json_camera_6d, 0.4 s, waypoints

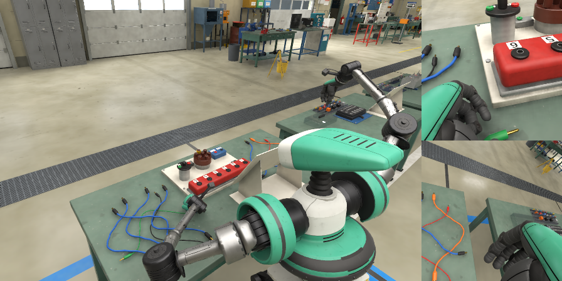R 585 -200 1352, -4 87 49, -6 -49 87, 27, tips 15 26 124, 21 68 126, 4 68 125, -12 69 122, -28 71 109. L -56 320 1281, 33 58 74, 72 36 -60, 14, tips 17 -27 106, 17 -68 108, 6 -43 74, -10 -40 66, -22 -39 60. Base. Camera 917, 4 -88 -48
{"right": {"position": [0.585, -0.200, 1.352], "rotation": [-0.997, -0.010, -0.072, -0.058, -0.491, 0.869], "gripper": 0.027, "thumb": [0.015, 0.026, 0.124], "index": [0.021, 0.068, 0.126], "middle": [0.004, 0.068, 0.125], "ring": [-0.012, 0.069, 0.122], "little": [-0.028, 0.071, 0.109]}, "left": {"position": [-0.056, 0.320, 1.281], "rotation": [0.612, -0.732, 0.298, 0.718, 0.356, -0.598], "gripper": 0.014, "thumb": [0.017, -0.027, 0.106], "index": [0.017, -0.068, 0.108], "middle": [0.006, -0.043, 0.074], "ring": [-0.010, -0.040, 0.066], "little": [-0.022, -0.039, 0.060]}, "base": [0.000, 0.000, 0.000]}

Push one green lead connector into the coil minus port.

{"right": {"position": [0.585, -0.200, 1.352], "rotation": [-0.997, -0.010, -0.072, -0.058, -0.491, 0.869], "gripper": 0.028, "thumb": [0.015, 0.026, 0.124], "index": [0.021, 0.068, 0.126], "middle": [0.004, 0.068, 0.125], "ring": [-0.012, 0.070, 0.122], "little": [-0.027, 0.071, 0.109]}, "left": {"position": [-0.055, 0.328, 1.287], "rotation": [0.604, -0.739, 0.298, 0.723, 0.352, -0.595], "gripper": 0.014, "thumb": [0.017, -0.026, 0.106], "index": [0.017, -0.067, 0.108], "middle": [0.006, -0.043, 0.074], "ring": [-0.010, -0.040, 0.066], "little": [-0.021, -0.039, 0.059]}, "base": [0.000, 0.000, 0.000]}
